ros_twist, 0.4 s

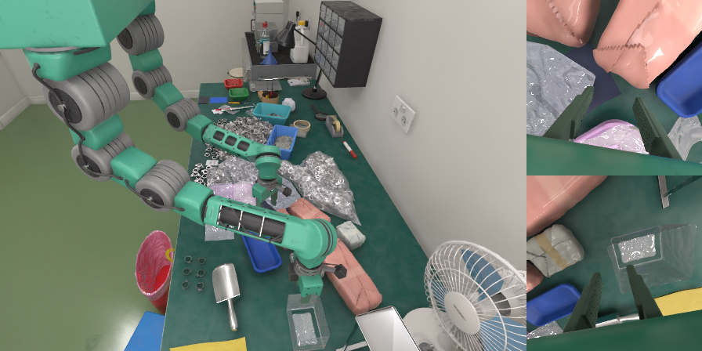R 452 -462 91, 0 0 -100, 0 -100 0, 40. L 398 -88 32, 0 0 -100, -77 -64 0, 66. Base. Camera 298 -829 840, 9 75 -65, 99 -11 1

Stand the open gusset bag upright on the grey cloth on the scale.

right_twist: {linear: {x: 0.001, y: 0.001, z: -0.102}, angular: {x: 0.00, y: 0.00, z: 0.00}}
right_gripper: {position: 0.040}
left_twist: {linear: {x: 0.000, y: 0.000, z: -0.051}, angular: {x: 0.00, y: 0.00, z: 0.00}}
left_gripper: {position: 0.066}
cmd_vel: {linear: {x: 0.000, y: 0.000}, angular: {z: 0.000}}
